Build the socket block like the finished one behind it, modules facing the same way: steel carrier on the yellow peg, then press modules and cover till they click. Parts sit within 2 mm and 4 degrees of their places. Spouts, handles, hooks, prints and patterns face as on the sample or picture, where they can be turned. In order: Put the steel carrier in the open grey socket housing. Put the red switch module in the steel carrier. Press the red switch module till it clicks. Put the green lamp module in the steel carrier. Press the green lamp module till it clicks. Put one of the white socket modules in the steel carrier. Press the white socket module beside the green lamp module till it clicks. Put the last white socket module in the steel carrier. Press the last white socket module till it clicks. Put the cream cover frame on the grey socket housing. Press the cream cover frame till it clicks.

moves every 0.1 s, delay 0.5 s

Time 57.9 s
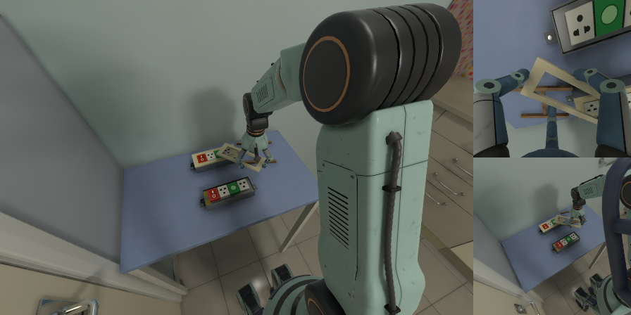C549 R512637357500600501407500537080t500452646i541523647m458524646e529520291

R489508477499482501500t500507499i488495498m512494499
R493511486500494500500
R496508493500499500500
hold
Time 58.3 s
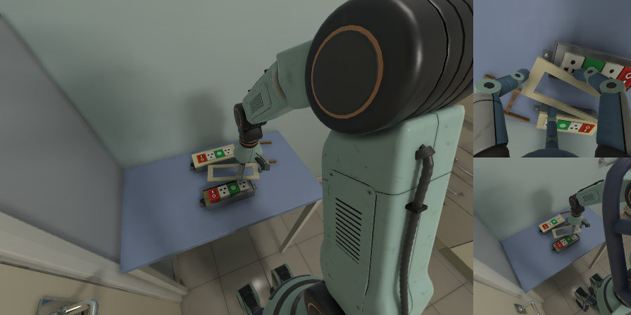C549 R506637346500600501401500489080t500452646i541523647m458524646e529518285

hold
hold
hold
R501503500
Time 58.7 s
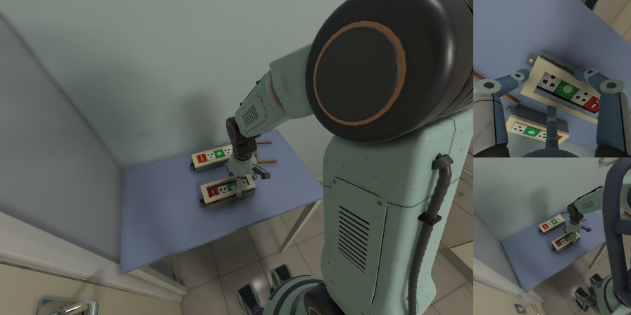C549 R502641337500600501406500467080t500452646i541523647m458524647e528516282

R502507500499501500500
R501509500
R500509500t500505500i491496499m509496499
R500506499t500502500i497499500m503499500
Rt500499500i501501500m499501500
